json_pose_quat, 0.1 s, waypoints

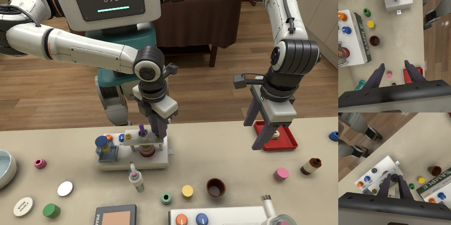R 467 61 164, 0 0 -100, 85 52 0, 27. L 573 324 197, 0 0 -100, -98 21 0, 72. Base. Camera 819 29 663, -64 13 -76, 24 97 -4
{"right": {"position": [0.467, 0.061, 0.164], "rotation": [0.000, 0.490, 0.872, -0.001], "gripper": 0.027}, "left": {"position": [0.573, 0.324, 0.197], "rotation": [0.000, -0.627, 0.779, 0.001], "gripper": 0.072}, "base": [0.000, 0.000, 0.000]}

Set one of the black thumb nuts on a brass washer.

{"right": {"position": [0.468, 0.061, 0.162], "rotation": [0.000, 0.757, 0.653, -0.001], "gripper": 0.000}}
